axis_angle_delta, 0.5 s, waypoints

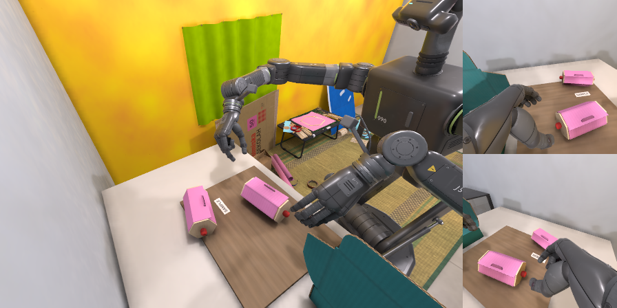R 641 -83 150, -22 48 -85, 91 41 0, 22, tips 15 21 125, 15 72 126, 7 43 74, -10 40 66, -21 39 60. L 550 163 151, 22 -48 -85, -91 -41 0, 74, tips 15 -2 124, 21 -91 125, 4 -91 125, -13 -93 121, -27 -94 108. Base. Camera 820 456 576, -22 -77 -60, -95 32 -6

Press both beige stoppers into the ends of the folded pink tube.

right position: 2.1 2.2 -6.0; gripper: 2.1; thumb: 0.0 0.0 -0.1; index: 0.0 0.0 0.0; middle: 0.0 0.0 0.0; ring: 0.0 0.0 -0.1; little: 0.0 0.0 0.0
left position: 3.0 0.1 -6.0; gripper: 7.4; thumb: 0.0 0.0 0.0; index: 0.0 0.1 0.0; middle: 0.0 0.0 0.0; ring: 0.0 0.0 0.0; little: 0.0 0.0 0.0
base: 0.0 0.0 0.0
